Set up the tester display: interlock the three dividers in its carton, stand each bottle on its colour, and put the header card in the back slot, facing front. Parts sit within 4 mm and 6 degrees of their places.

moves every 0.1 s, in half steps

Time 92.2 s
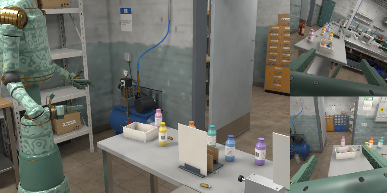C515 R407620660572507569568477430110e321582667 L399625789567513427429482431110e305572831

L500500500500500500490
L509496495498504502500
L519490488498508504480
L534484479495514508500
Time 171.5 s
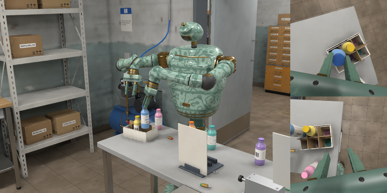C515 R470629751482593467413500549043e453595834 L495639704464593492477500597027e584600695

L502562500
L502556502
L502542502
L502528502e500506502
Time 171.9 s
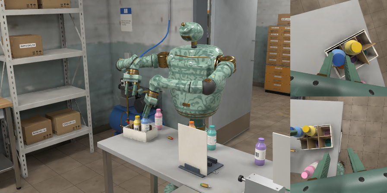C515 R470629751482593467413500549043e453595834 L495654704464593492477500597027e585607697

L502520500
L500514500
L500508500
L500502500500500500517
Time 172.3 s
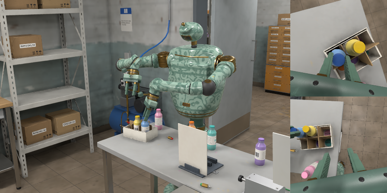C515 R470629751482593467413500549043e453595834 L495657704464593492477500597027e585608697

L502502500
hold
hold
hold
hold
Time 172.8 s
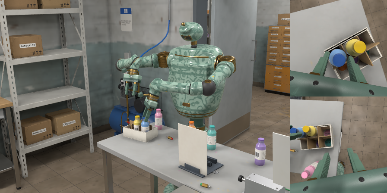C515 R470629751482593467413500549043e453595834 L495658704465593492477500597044e586608697

R512496497500492500500 L500478500
R524494496502484500503 L504456500
R541498494502476498500 L516436495500496500500
R555506491502470498503 L533426489500492500500
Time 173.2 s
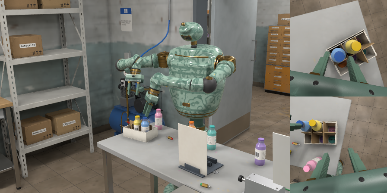C515 R477629750487593466407500537049e453595832 L497647704465593491475500597044e586603695

R565512488502466498500 L562436480500486500500
R567516488502464498500 L589454472502482500500
R567516488502462498500 L604466465502478500500
R567516488502462500500 L608472464500476500500
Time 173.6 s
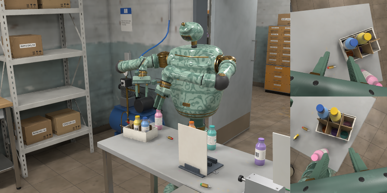C515 R491632747497594466401500510049e454597826 L516637697465593486461499592044e601597687

R567520490504462500500 L608476464500474498500
R567520490504462498503 L608480464500474498500
R565522490502462498500 L608484464500474498500
R563524492502464500500 L610484464500474500500
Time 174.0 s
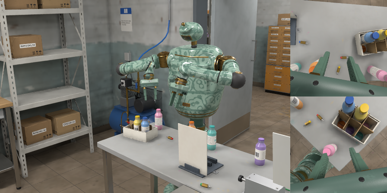C515 R505638745506595469402500481052e456600817 L539633689469593479444500583044e622594682

R555526493502468500500 L608484466500474500500
R545526494502470500500 L606486465500476498500
R528524497502478500500 L593490470500482498500
R514520499502486498500 L574496477500488498500
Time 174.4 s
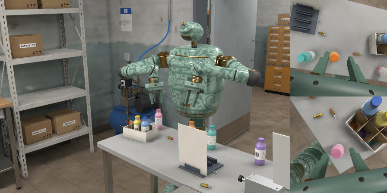C515 R513643743511595472407499463052e458603810 L558630683471592475433500574044e643592683

R504510500500494498500 L554502483500492498500
R500502500 L535504487500494500500
L519502494
hold
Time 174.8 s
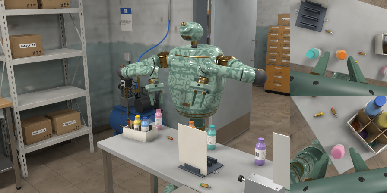C515 R514644743512595472408500461052e458604810 L567631680473593474430499571044e652592685

hold
hold
R503512508
R507528513
R509542513
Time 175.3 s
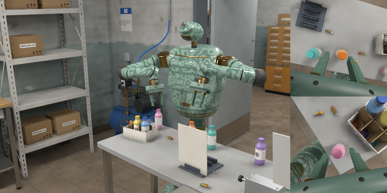C515 R515647744512595472408500461052e458605811 L567631680473593474430500571044e652592685

R507548509
R506542505
R502530500
R502516500
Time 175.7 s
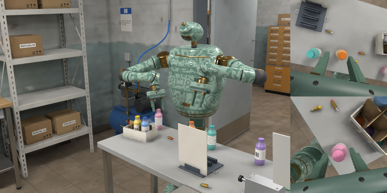C515 R516656745512595472408500461052e459610812 L567631680473593474430500571044e652592685

hold
hold
R500498500500498500494
hold
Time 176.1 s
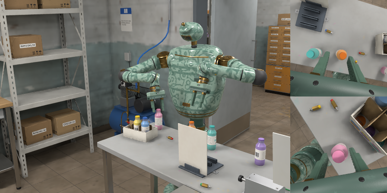C515 R516657745512595472408500461052e459611813 L567631680473593474430500571044e652592685

R500500500
hold
R500500500500500500476
R500500500
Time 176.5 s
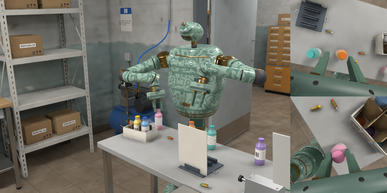C515 R516657745512595472408500460027e459611813 L567631680473593474430500571044e652592685

hold
hold
R500500502500500500494
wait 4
R502502500
hold
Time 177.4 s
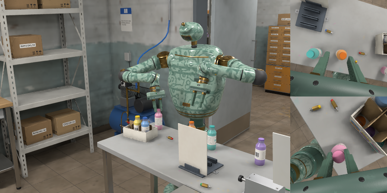C515 R516657745512595472408500460027e459611813 L567631680473593474430500571044e652592685

hold
hold
R500484500500502500500 L513500491500500498503
R498460500500504500500 L526500480500500498506
R490434495500510500500 L541508470502500498500
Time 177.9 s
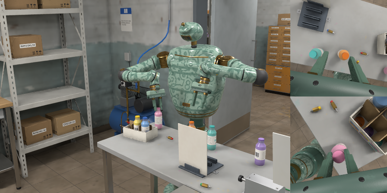C515 R515653745512595472408500462027e459609812 L569631678474593474430500571050e655592686

R483416488500514500500 L554522461502502498500
R468408479502518500500 L562534453502502496500
R452412472502522500500 L563538451502502496500
R437420462500526500500 L550538460502502496500
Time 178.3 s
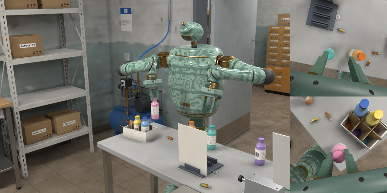C515 R509635741508596472403501474027e457598810 L582637668475594476431500572050e666593692

R428430457500526500500 L537536473502502496503
R420442453500526500500 L524532484
R416450450500526502500 L513526493
R414458450500526502500 L504514496
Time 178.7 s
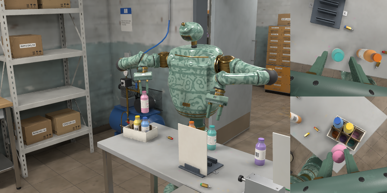C515 R494623732504596471400502491027e457589808 L587644664476595478432500573053e670594694

R414464450500524502500
R418476452500520500500
R430488457500516500500
R454504472498510502500
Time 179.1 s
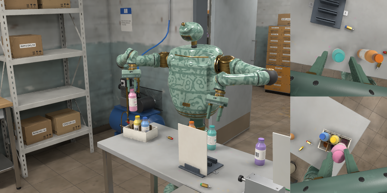C515 R474616721500596472400502509027e459584804 L587645664477595478431500573053e670594694

R475516486498506502500 L502498502
R490514495
R498506500
hold
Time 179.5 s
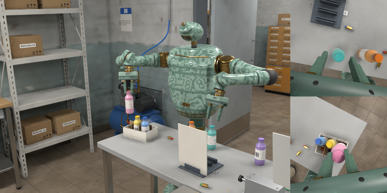C515 R471618719498596471401502512027e459586803 L587645664477595478431500573053e670594694

hold
R506516505500500502500e500520500 L499514506
R507538507500500504500e497528506 L499532510
R505560507e497536508 L499546510
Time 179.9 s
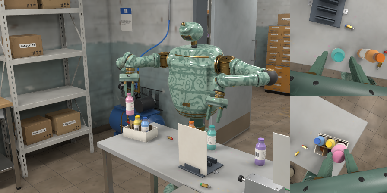C515 R471623719497596471401500512027e459589804 L587649665477595478431500573053e670595694

R502572502 L499554508
R500576502 L498546504
R502574502 L498532500500500500494
R502574502 L498516500
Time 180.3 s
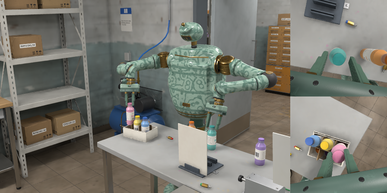C515 R471639719496596471401500512027e459598805 L587659665477595478431500573047e670598694

R500570500 L500506502500500500476
R500558500
R502542502
R502528502
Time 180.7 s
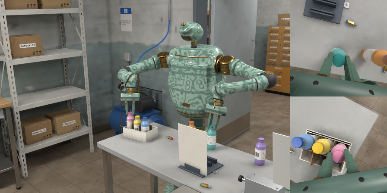C515 R471653719496596471401500512027e460605806 L587659666477595478431500573027e670598694

R500520502 L502500500500500500494
R500512502
R500502500500500500517
R502502500 L500500500500500500500
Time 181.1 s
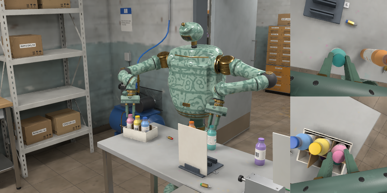C515 R471655719496596471401500512027e460607806 L587659666476595478431500573027e670598694

hold
hold
hold
hold
hold
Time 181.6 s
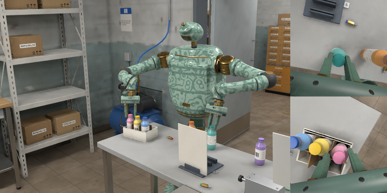C515 R471656719496596471401500512044e460607806 L587659665476595478431500573027e670598694

R500482500 L500482502500502500500
R498462502 L500458502
R497442506500504500500 L500430502500506500500
R497434516500510500500 L500412502498510500500
